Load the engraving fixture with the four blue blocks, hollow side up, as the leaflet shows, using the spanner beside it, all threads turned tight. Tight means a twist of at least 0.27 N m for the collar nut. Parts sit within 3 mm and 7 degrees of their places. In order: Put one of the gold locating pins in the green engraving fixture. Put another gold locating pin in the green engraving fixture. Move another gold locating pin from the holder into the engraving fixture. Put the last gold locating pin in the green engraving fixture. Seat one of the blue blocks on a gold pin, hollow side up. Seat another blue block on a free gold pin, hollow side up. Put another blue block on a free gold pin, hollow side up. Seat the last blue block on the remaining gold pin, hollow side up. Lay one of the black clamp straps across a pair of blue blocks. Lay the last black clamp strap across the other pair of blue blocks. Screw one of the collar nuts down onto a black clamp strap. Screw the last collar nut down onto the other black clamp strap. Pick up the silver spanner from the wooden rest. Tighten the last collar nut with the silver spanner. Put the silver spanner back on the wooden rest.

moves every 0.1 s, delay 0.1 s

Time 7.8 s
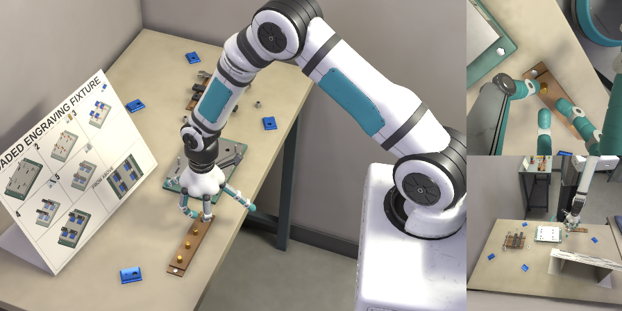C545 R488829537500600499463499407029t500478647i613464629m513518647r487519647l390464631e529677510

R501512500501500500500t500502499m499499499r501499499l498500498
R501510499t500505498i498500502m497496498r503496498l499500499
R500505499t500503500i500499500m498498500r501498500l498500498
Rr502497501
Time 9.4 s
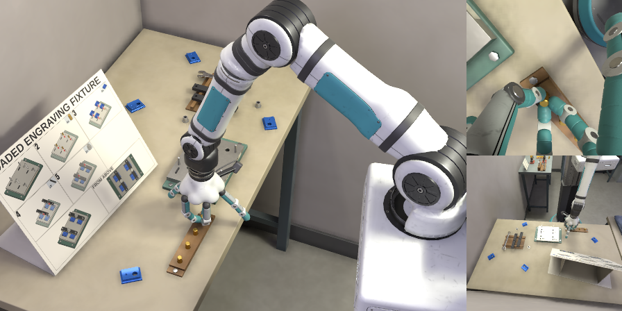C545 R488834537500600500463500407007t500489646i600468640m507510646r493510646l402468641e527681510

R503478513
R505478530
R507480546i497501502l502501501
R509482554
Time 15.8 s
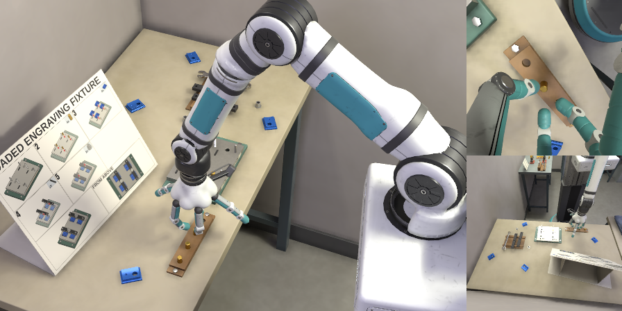C545 R484827527500600500463500407031t500477646i613464629m514519647r486519646l387463629e527674503

hold
R501504500t500502501m498497500r501498501
R501509500t500506501m496494500r504495501
R501512500t500509500m494492500r506492500
R500512500t500511500m495493500r507491500
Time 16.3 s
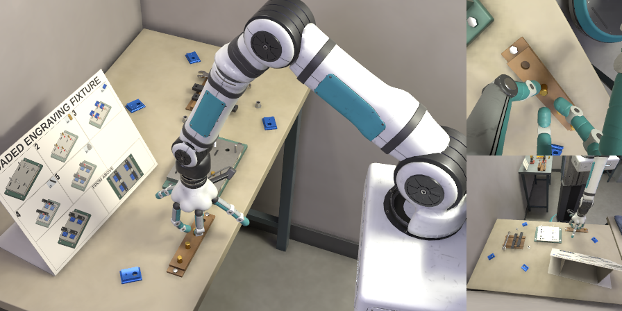C545 R484829527500600500463500407027t500479647i613464629m513517647r487518647l387463629e526676503

R501512500499500500500t500506499r504495499
R501510500t500502499m499498499r501498499
Rt500504498i499500502m497495498r503496498l502500502
R501501500t500507496i496501504m495494496r504494496l504501504
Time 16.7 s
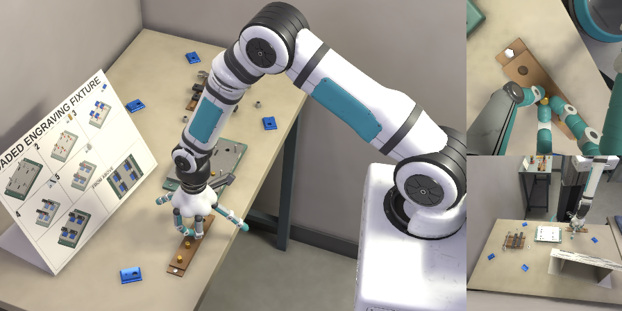C545 R484835527500600499463499407010t500487646i613464629m508511647r492510647l387463629e524680505

Rt500509496i494502505m494493496r505493496l506502505
Ri492502506l506502505
Ri493502506l506502505
Ri496501503l506502505
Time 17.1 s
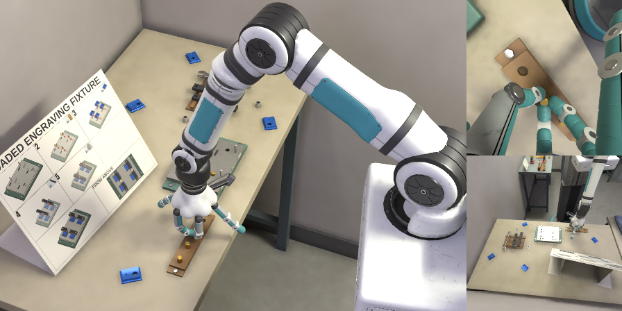C545 R484835527500600499463499407007t500489646i603466637m507510647r493509646l393465634e524681505

Ri498501501l506502504
Rl506502504
Ri498501502l506502504
Ri495502503l507502504
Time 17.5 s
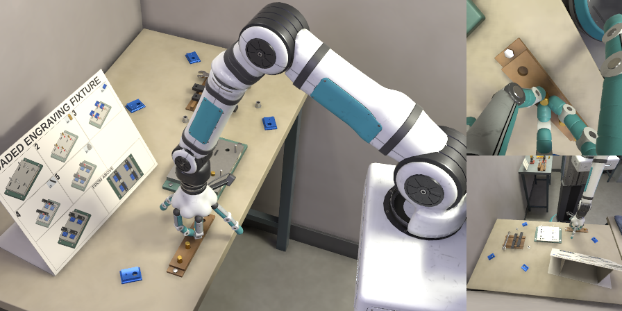C545 R484835527500600499463499407007t500489646i600468640m507510647r493509646l400467639e524681505

R501499500
R501495500i497501502l505502503
R501490501i497501501l505502502
R500483507
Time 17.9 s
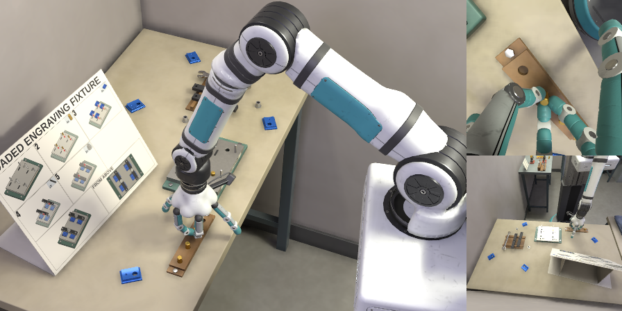C545 R484833527500600499463499407007t500489646i596469642m507510647r493509646l407470643e524680505

R499479516
R497481534i497501502m495493495l501500501
R495485550i496501502
R494487558
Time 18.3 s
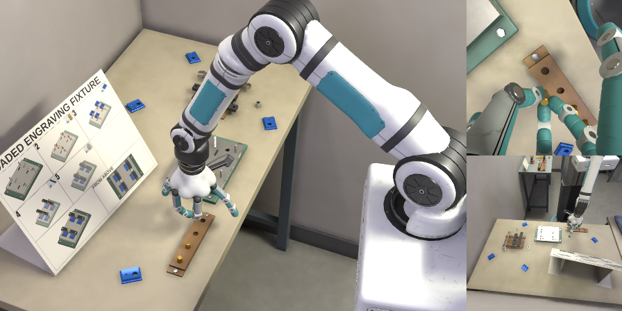C545 R483826535500600500463499407007t500489646i593470643m507510647r493509646l410471645e528676507

R493487559
R494487559
R494487557
R494489554
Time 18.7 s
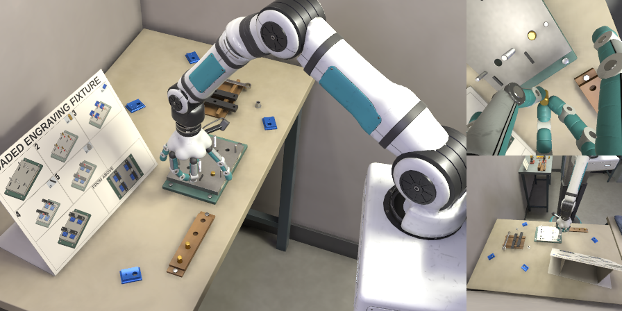C545 R480821563500600499463499407007t500489646i589471645m507509646r493509646l411471645e532682517

R495494547
R498508529
R499519511
R500521500
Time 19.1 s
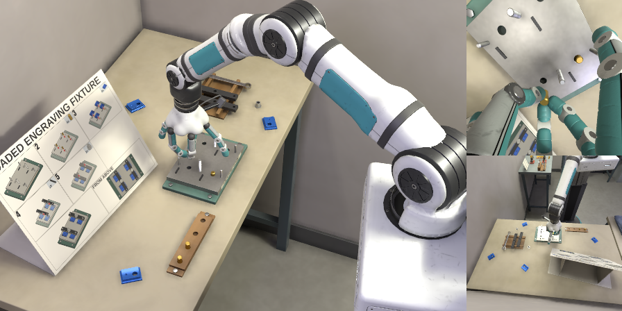C545 R478822580500600499463499407007t500489646i589471645m507509646r493509646l411471645e534692525

R500515498
R501507498
hold
R501499499
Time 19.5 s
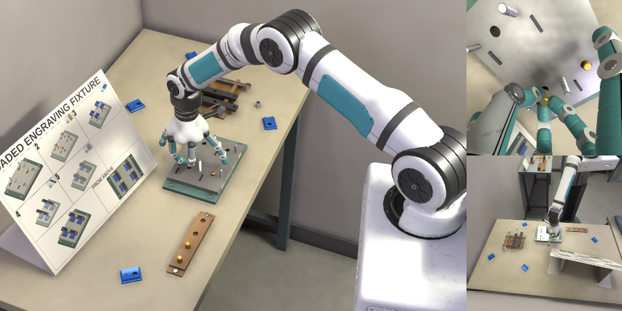C545 R478827580500600499463499407007t500489646i589471645m507509646r493509646l411471645e533697526

hold
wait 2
R501499498
hold
hold
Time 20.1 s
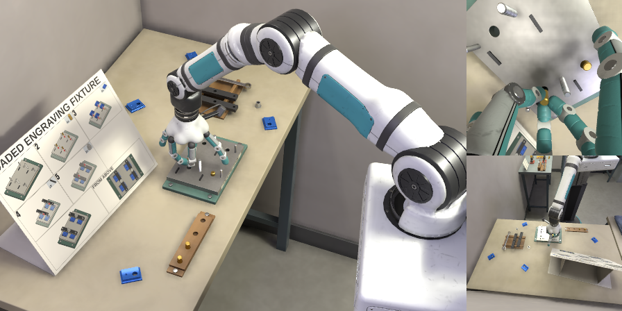C545 R478827580500600499463499407007t500489646i589471645m507509646r493509646l411471645e533697526

hold
R500499499
R500501499r505495497
R500503499
R500504499
R500504499
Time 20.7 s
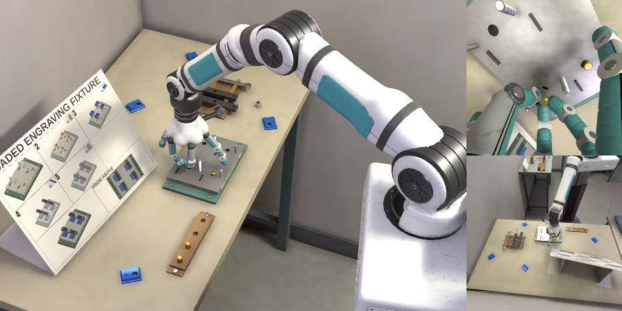C545 R478828580500600499463499407007t500489646i589471645m507510646r493509647l411471645e532698526

R501504499
R501504499
R501504499
R501503499
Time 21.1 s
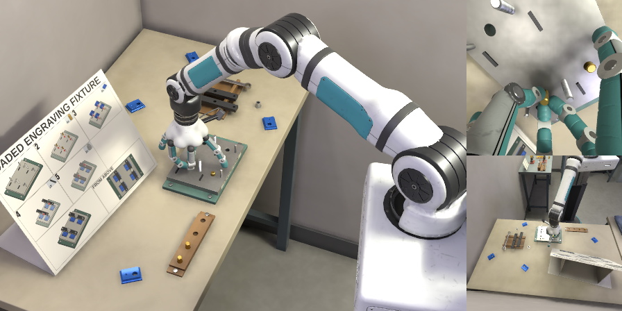C545 R478831580500600499463499407007t500489646i589471645m507509646r493509647l411471645e532700526

hold
hold
hold
R501498499t500504498m498497498r502498498
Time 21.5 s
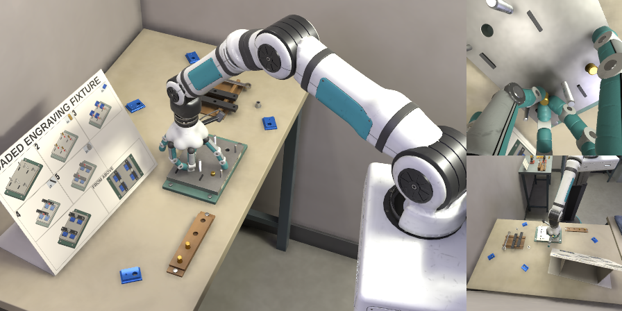C545 R478832580500600499463499407007t500489646i589471645m507509646r493509647l411471645e532701526

R501497499t500501500m500499500r500499500
Rt500499500m500501500r500501500
Rm500501500r500501500
Rt500499499m500501499r500501499
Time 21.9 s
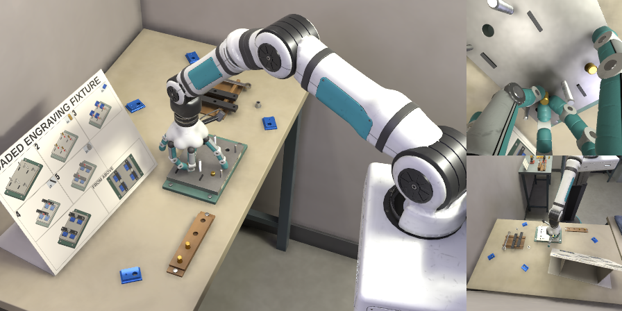C545 R478831580500600499463499407009t500488647i589471645m508510647r493510647l411471645e532700526

R500498500t500499499m501501499r499501499
R500497500t500495500i502499499m503504500r497504500l498500499
R501496499t500492500i512496493m505506500r495507500l488496493
R501492499t500490500i515495491m505507500r494508500l484495490
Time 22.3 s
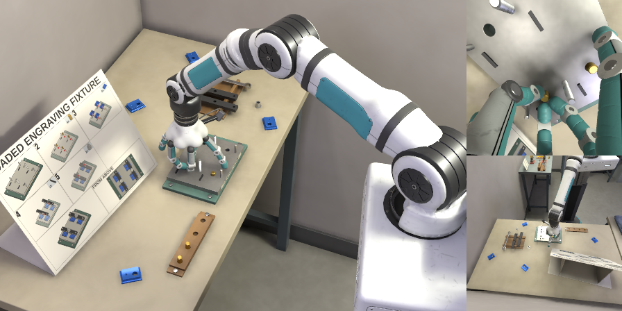C545 R478831580500600499463499407013t500486646i589471645m509512646r492512646l411471645e532700526

R501486499t500493500i515495490l483494488
R501476499i513496490l488496491
R501469497i510497492l491497493
R502473485
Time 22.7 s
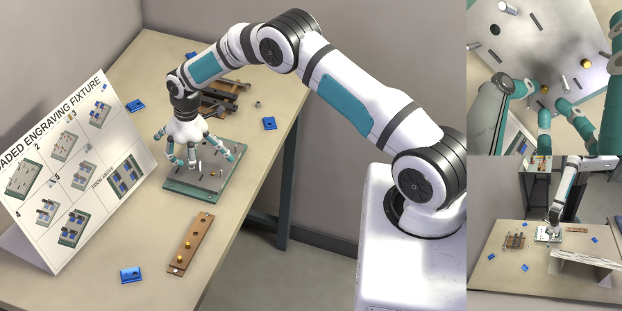C545 R478825580500600499463499407030t500476646i605466635m514518646r486519646l393465634e533696525

R502484469i504499497
R502494455m500501500l499500499
R502500447
R503503443
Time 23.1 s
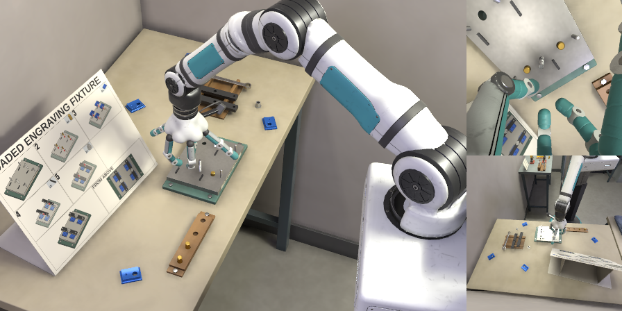C545 R478818568500600500463499407032t500476646i613463629m514519646r486519646l388463630e533684519

R503504443
R503503443500500500500
R503503444
R503504444
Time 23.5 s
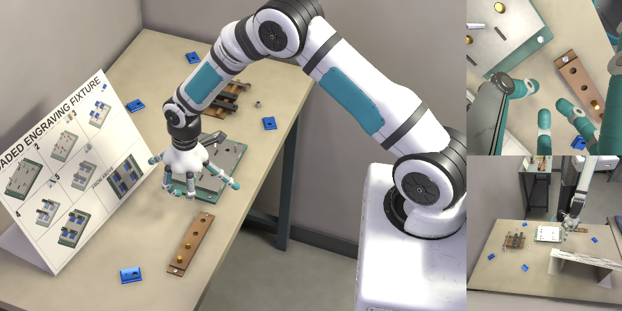C545 R479819547500600500463500407032t500476646i613463629m514519646r486519646l388463629e530675509

R503505445
R503507454
R503510466
R502512482
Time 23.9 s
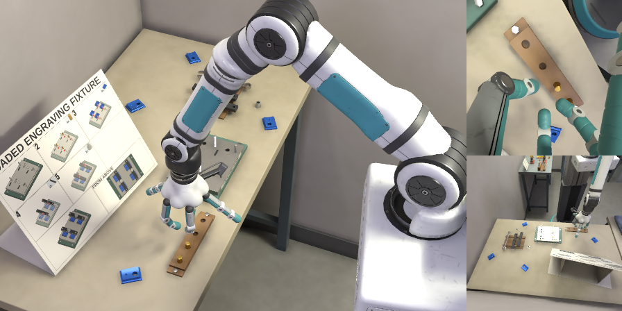C545 R480822521500600500463500407032t500476646i613464629m514519646r486519646l387463629e526671498

R501512494
hold
R501501501500500501500
hold
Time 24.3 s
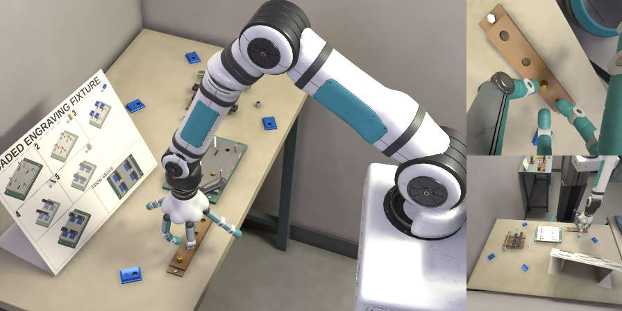C545 R480827516500600500463500407032t500476646i613464629m514519646r486519646l387463629e524674497

hold
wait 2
R501500501
hold
R501499501
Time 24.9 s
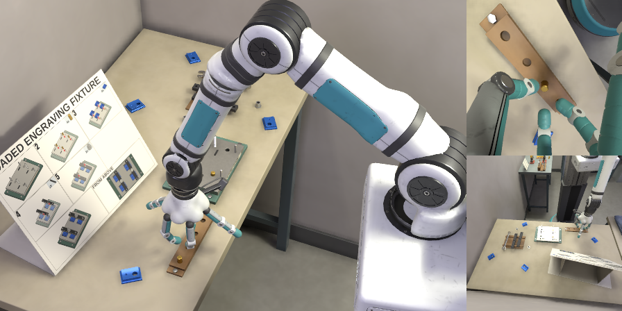C545 R480827516499600500463500407032t500476646i613464629m514519646r486519646l387463629e524674497

hold
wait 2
R502504500t500503500m499498500r502498500
R502508499500500499500t500506500m497495500r504495500
R502512499t500509500m495492500r506492500
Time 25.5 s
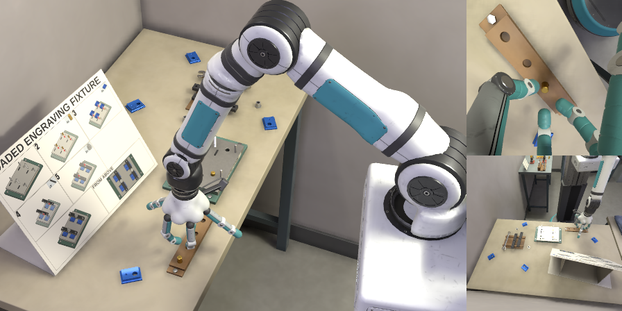C545 R480827517499600500463500407031t500476646i613464629m514519646r486519646l387463629e524674497

R501513500t500511500m493491500r507491500
R501512500t500502499m498498499r501498499l501500500
R501510500t500506497i497501502m496495497r503495497l504501503
R501506500t500502500i500500499m499498500r501498500l499500499
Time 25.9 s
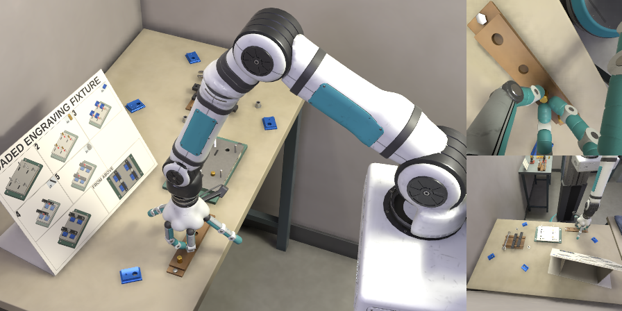C545 R480834516500600500463500407012t500486646i613464629m508512646r492512646l388464630e521679498

Rt500500501i501500499m500500501r500500501l498500499
Rt500501499i500500501m499499499r502498499l500500501
Rt500505496i496501503m497496496r504495496l506502505
Rt500506496i494502505m497495496l506502505
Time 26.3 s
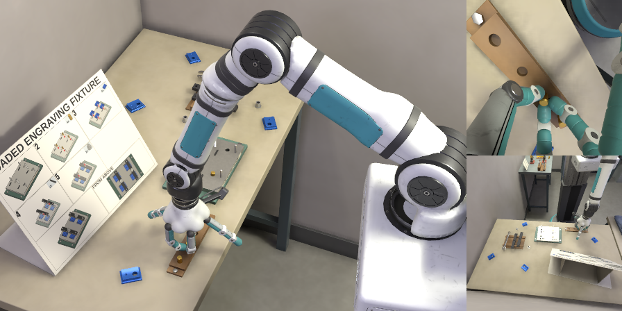C545 R480835516500600500463500407009t500487645i613464629m508510646r492510646l388464630e521680498

Rt500506497i491503507l506502505
Ri494502504m497497498l506502505
Ri497501502l506502505
Rl506502504
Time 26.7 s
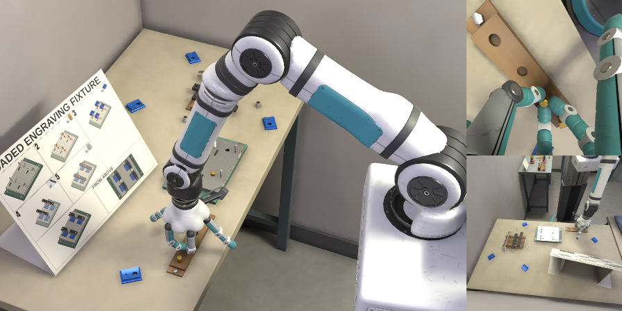C545 R480835516500600500463500407007t500489645i599468641m507510645r493510645l396466636e521680498

Rm497496498l506502504
R501498500i503499498l506502504
R501494500l506502504
R501489502
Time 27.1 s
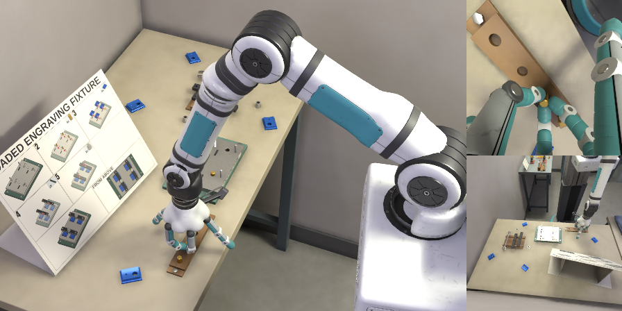C545 R480834516500600500463500407007t500489645i597469642m507510645r493510645l403469641e521680498

R503483509
R507480518t500504498m497497498r502496498l501500500
R512481536t500502499m498498499r502497499
R516484551
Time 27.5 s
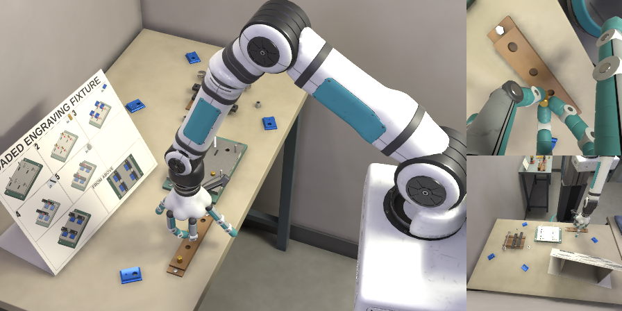C545 R481828520500600500463500407008t500488645i598468641m507510645r493510645l406470644e524675499

R517486559r502497498l502500500
R518487559t500504499l502501501
R518487558t500504498l503501501
R517487558r503497498
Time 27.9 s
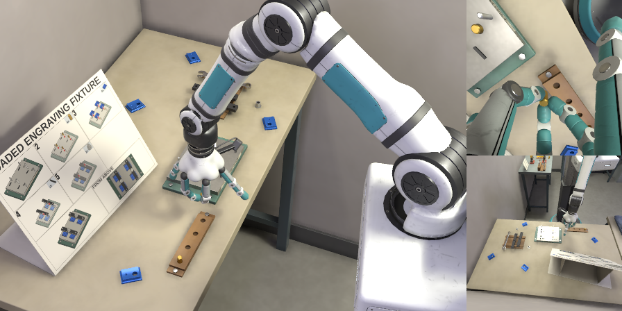C545 R489822547500600500463500407008t500488646i598468641m507510646r493510646l408470644e532674511

R517487558t500505497m497497498r503496497l502501501
R518486558
R518486557
R517486557r503496498
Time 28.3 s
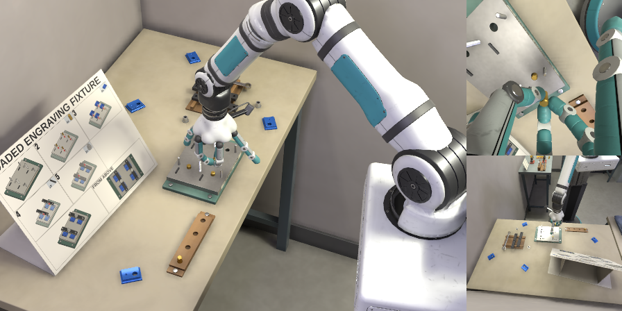C545 R497816573500600500463500407008t500488645i598468641m507510646r493510645l410471645e540676522

R516488555
R515492550
R510505531
R505518513
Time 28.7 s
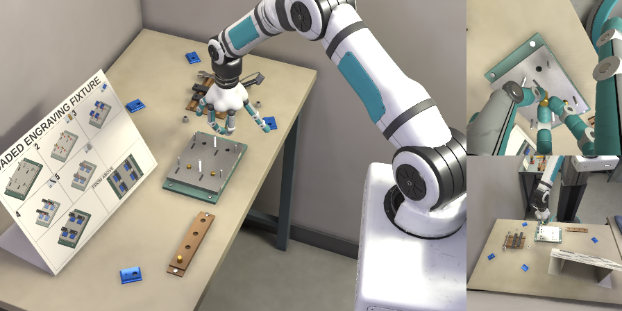C545 R503813595500600499463500407008t500488645i598468641m507510646r493510646l410471645e547682531

R501526502t500505497m497496497r504495497
R500527499
R500523498
R501517498m497496498l501500500
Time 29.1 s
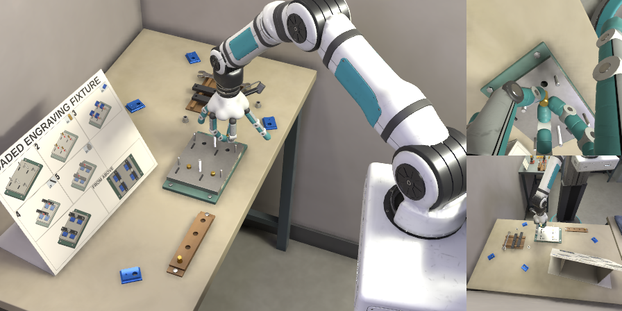C545 R504824597500600500463500407007t500488645i598468641m507509645r493510646l410471645e546691535

R501508499
R501501499
hold
hold
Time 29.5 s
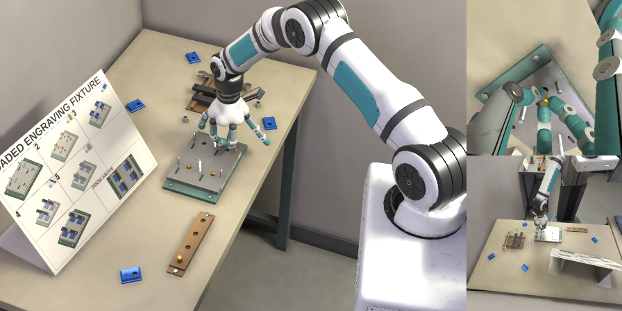C545 R504827597500600500463500407007t500488645i598468641m507509646r493510646l411471645e545695535

hold
hold
R500499498
R500498497
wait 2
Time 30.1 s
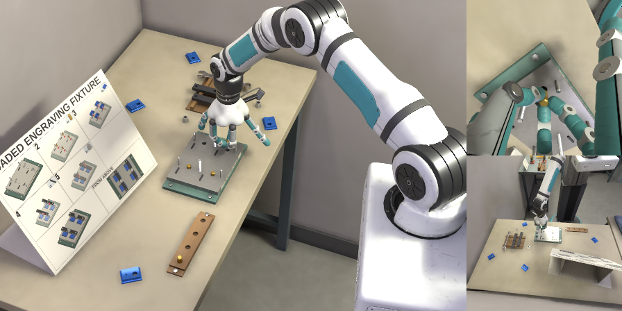C545 R503827596500600500463500407007t500488645i598468641m507509646r493510646l411471645e545694535

hold
R501500499
R501502499
R500504499
R500504499
R500504499
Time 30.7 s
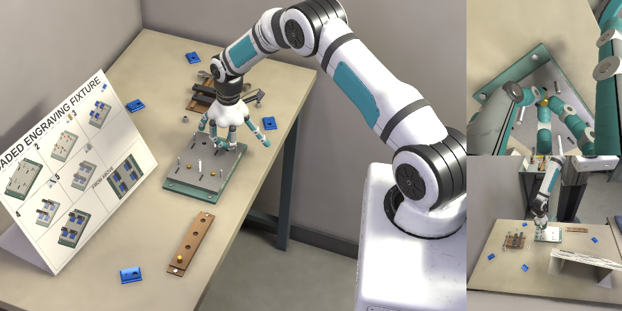C545 R503828596500600500463500407007t500488645i598468641m507509646r493510646l411471645e545695535

R500504500
R501504499
R501504499
R501503499
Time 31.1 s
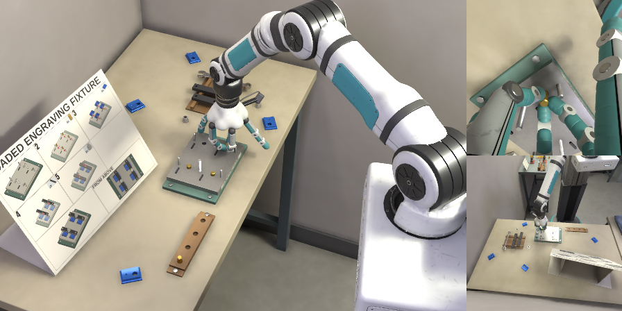C545 R503830597500600500463500407007t500488645i598468641m507509646r493510646l411471645e545697536

hold
hold
hold
R501498499t500503499i501500499m498498499r502498499
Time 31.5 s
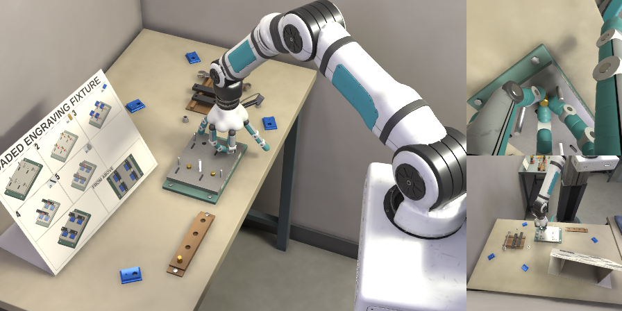C545 R503832597500600500463500407007t500488645i598468641m507509646r493510646l411471645e545698536

Rt500501500i501500500m500499500r500499500
R501498499t500499500m500501500r500501500
R501498499m500501499r500501499
Rt500499499m501501499r499501499
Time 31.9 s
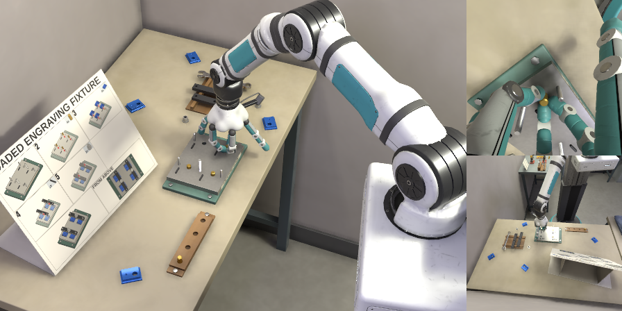C545 R503832597500600500463500407009t500487646i597469642m508510646r492510647l411471645e545698536

R501498499t500499500m501502500r499502500l498499499
R501497499t500495500m503505500r496505500l497499499
R500495499t500491501i508497494m505507501r495507501l489496494
R500490499t500491501i510496492m505507501r495507501l487496492
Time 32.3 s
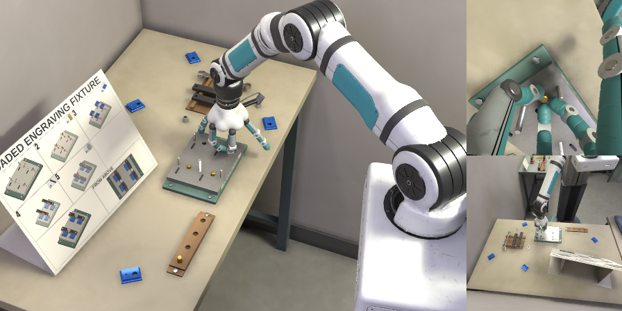C545 R503831597500600500463500407012t500486645i598468641m508511646r492512646l411471645e545697536

R500485497m504505501l487496492
R499480490i508497493l489497492
R495478480i506498495l492497494
R490484463l493498495
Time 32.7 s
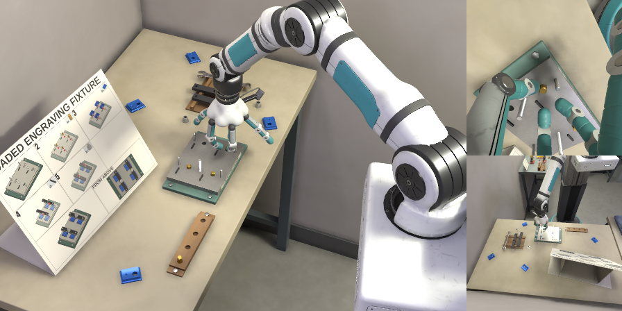C545 R503827596500600500463500407030t500477646i607465634m513518646r486519647l397467637e545692534

R485493448l494498495
R483498440
R483499439
R483499440
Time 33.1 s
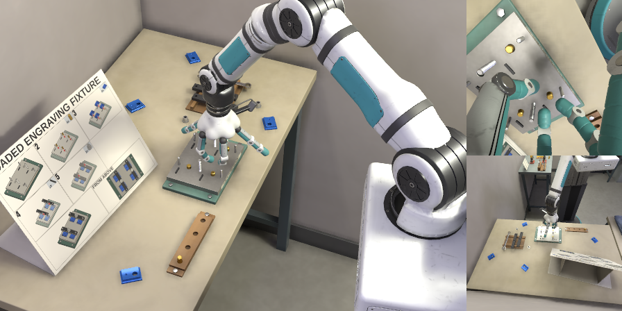C545 R497822575500600500463500407031t500476647i613463629m514519647r486519647l389464631e540681525

R483499440l498499498
R483499440l498499498
R484499440
R483499441l496499496
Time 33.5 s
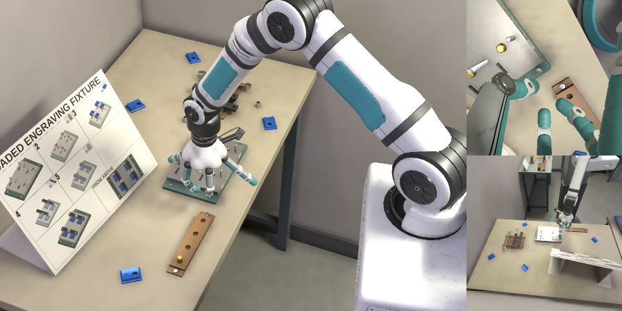C545 R490822553500600501463501407031t500476647i613463629m514519647r486519647l391465633e533675513

R483499441
R483499440
R484499442499500501500l498499498
R486503449
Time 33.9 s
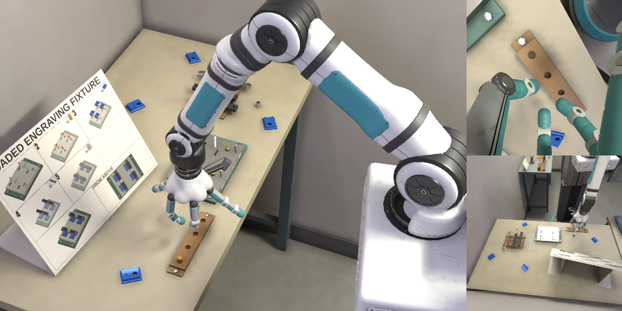C545 R481822524500600501463501407031t500476647i612463629m514519647r486519647l391465633e527671499

R489506458
R493510476l496499496
R498512493
R501508501
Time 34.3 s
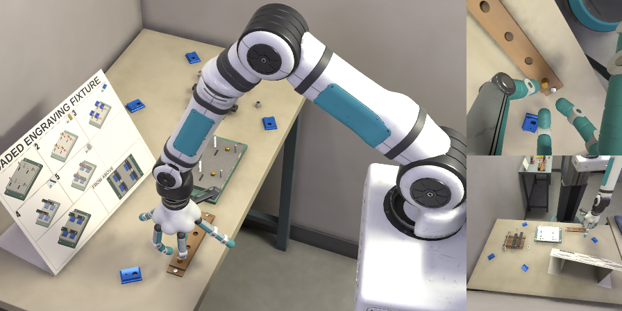C545 R476824506500600500463500407031t500476647i612463629m514519647r486519647l392465633e522672490

hold
hold
hold
hold
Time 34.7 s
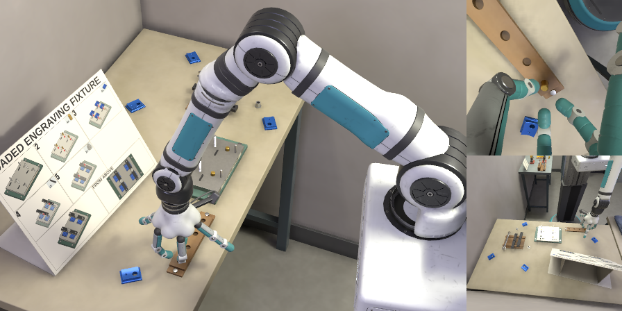C545 R476827506500600500463500407031t500476647i612463629m514519647r486519647l391465633e521674490

hold
R501500501
R502500502
hold
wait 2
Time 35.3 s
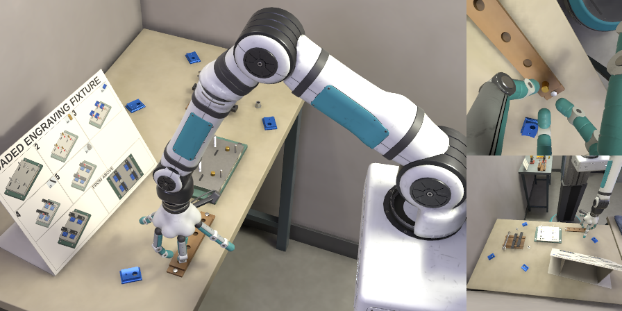C545 R476827506500600500463500407031t500476647i612463629m514519647r486519647l391465633e521674491

R501503499t500503500m498497500r502497500
R501508499t500507500m496494500r504494500
R501512499t500510500m494492500r506491500
R501512500t500509500m495493500r504495500
R501512500t500504498m497496498r503496498l497499497
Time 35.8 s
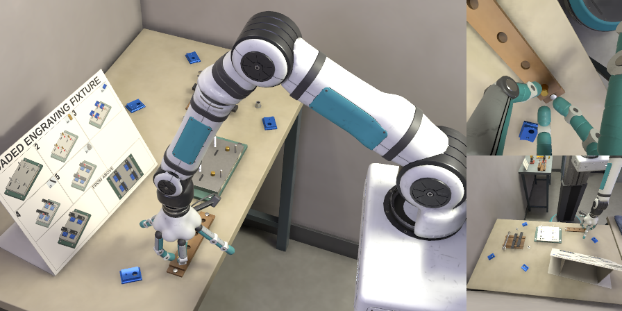C545 R476830506500600500463500407020t500483647i612463629m511515647r489515647l391465633e520677491

R501510500t500501500m499499499r502498499l496499496
R501506500t500502500m498497500r503497500
Rt500502499m499498499r501498499
Rt500506497i498501502m497496498r503496497l498499498
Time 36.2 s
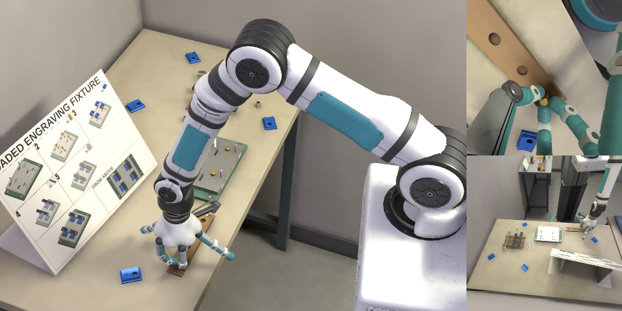C545 R476835506500600500463500407011t500487646i612463629m508511646r492511647l391465633e518680491

Rt500508495i494502505m495494495r504494495l502500502
Rt500507496i493503506m496495496r504495496l505501504
Ri494502505l506502504
Ri494502505m496495497l505502504
